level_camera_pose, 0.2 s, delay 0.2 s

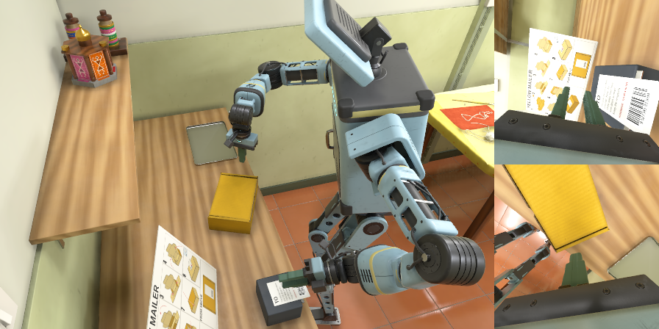R -21 933 1057, 0 100 0, -94 0 34, 0. L 106 949 539, -94 35 0, 35 94 1, 27. Base. Camera 1095, 0 67 74, 100 0 0
R495733514500600500406500534000 L527737385406535500535594501027 B500500500

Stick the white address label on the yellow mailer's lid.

R494732519500600499407500537000 L548741386406534500534594501027
